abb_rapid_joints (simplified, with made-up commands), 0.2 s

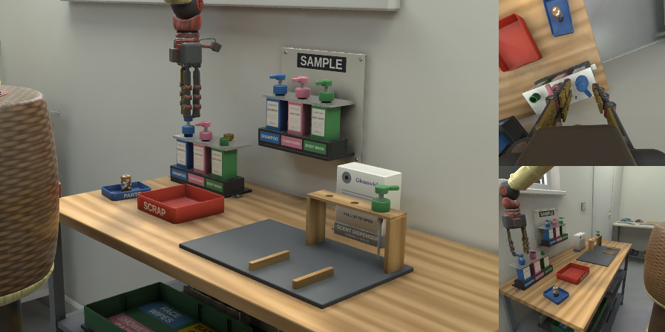R joints -37 60 13 49 0 58 -140, 667 485 207, 0 0 -100, 5 100 0, 46. Torso joints 422. Base. Camera -69 -1326 517, 44 87 -23, 89 -45 1
MoveAbsJ [-37.2,59.8,12.7,49.4,0.2,57.9,-139.8], v10, fine, tool0;
g_MoveTo 45.9;
Set_torso [421.9];
Set_base [0.0,0.0,0.0];

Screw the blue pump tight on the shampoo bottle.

MoveAbsJ [-37.2,62.0,13.2,48.4,0.3,56.2,-141.0], v150, fine, tool0;
Set_base [-0.1,0.0,0.0];
